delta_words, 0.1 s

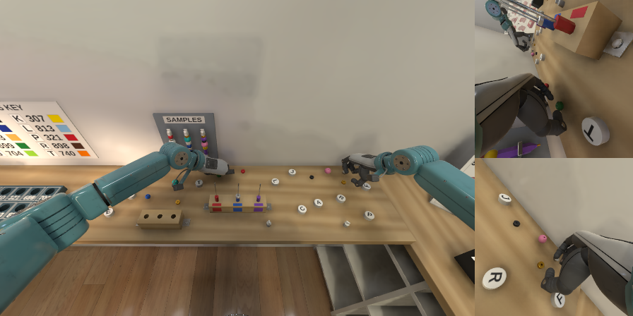R 404 523 422, 0 100 0, -18 0 98, 14, tips 17 26 107, 17 67 108, 7 43 74. L -69 536 455, 0 86 50, -100 0 0, 16, tips 17 -26 106, 17 -69 107, 7 -43 74. Base. Head 0 45. Camera 548, 0 71 71, 100 0 0

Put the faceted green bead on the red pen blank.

R open 1t499500500i500500500m500500500 L down 9 away 2 tipaway 0 close 1t500500500i500500500m500500500 B500500500
